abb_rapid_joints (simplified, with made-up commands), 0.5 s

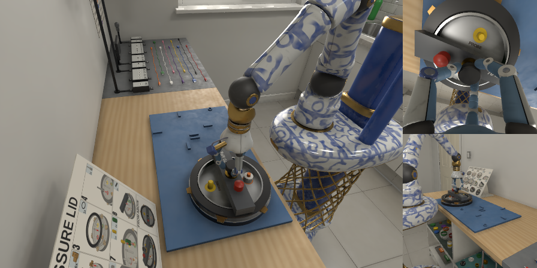R joints -42 26 -24 111 15 46 107, 456 165 124, 0 1 -100, -13 -99 -1, 37, tips 0 -26 146, 25 4 145, -17 22 146. Torso joints 526. Base. Camera 674 587 639, -20 -74 -64, -97 25 3
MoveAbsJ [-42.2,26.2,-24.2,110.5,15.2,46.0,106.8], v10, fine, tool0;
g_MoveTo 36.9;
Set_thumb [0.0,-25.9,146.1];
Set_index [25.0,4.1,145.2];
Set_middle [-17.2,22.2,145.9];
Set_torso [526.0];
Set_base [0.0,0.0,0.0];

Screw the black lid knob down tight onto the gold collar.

MoveAbsJ [-42.5,25.8,-24.5,110.5,14.9,46.4,107.7], v10, fine, tool0;
g_MoveTo 38.8;
Set_thumb [0.0,-27.0,146.1];
Set_index [25.7,3.9,145.3];
Set_middle [-17.5,23.2,146.0];
Set_base [-0.1,0.0,0.0];
